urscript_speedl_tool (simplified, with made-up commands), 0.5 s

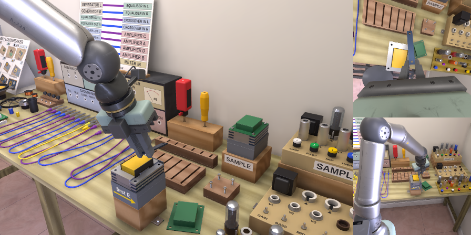R -81 341 576, 28 94 18, 90 -20 -38, 15. Camera 539, -1 41 91, 100 3 0

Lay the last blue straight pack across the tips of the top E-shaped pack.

speedl(in_tool([-0.116, -0.033, 0.025, 0.13, 0.38, 0.52]), a=5)
rq_move(254)
